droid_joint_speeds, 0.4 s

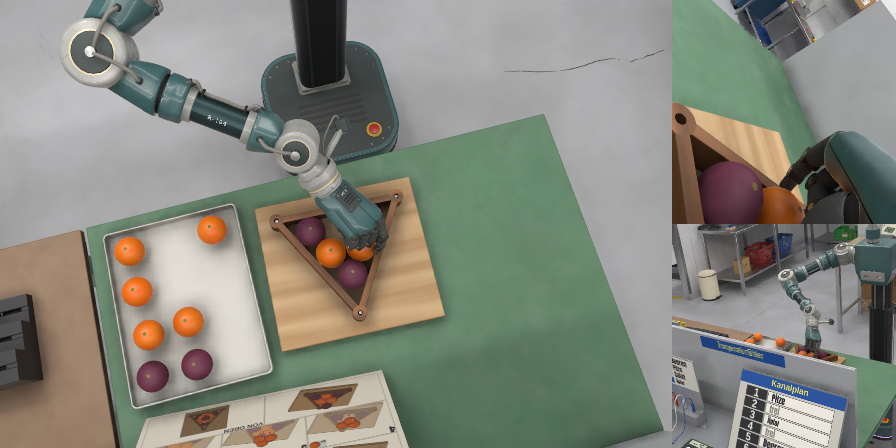R joints 63 49 -89 105 18 -34 41, 598 -88 61, 42 -4 -91, 68 68 28, 30, tips 15 16 124, 15 77 125, 7 45 63, -10 43 56, -22 42 51. Torso joints 766. Base. Camera 813 -193 1100, -24 6 -97, 25 97 0

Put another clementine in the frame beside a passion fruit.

[-0.02, -0.01, 0.01, -0.02, -0.02, 0.02, 0.01, 0.85, 0.000, 0.000, 0.000, 0.000, 0.000, 0.000, 0.000, 0.000, 0.000, 0.000, 0.000, 0.000, 0.000, 0.000, 0.000, 0.000, 0.000, 0.000, 0.000]
